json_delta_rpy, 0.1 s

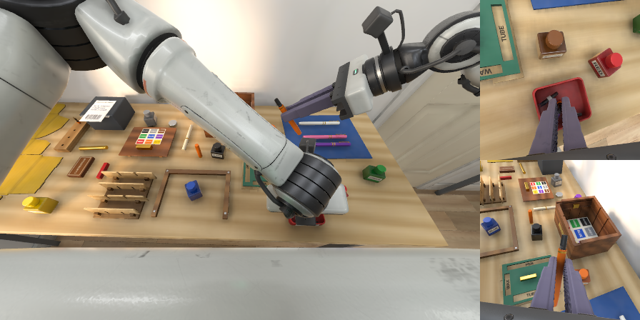R 467 -123 181, 30 64 -71, 91 -42 0, 12. L 272 -164 35, 18 -33 -93, -13 -94 31, 8. Base. Head 0 56. Camera 141 0 453, 56 0 -83, 0 -100 0

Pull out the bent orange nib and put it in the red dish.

{"right": {"grip": 0.00}, "left": {"grip": 0.19}}
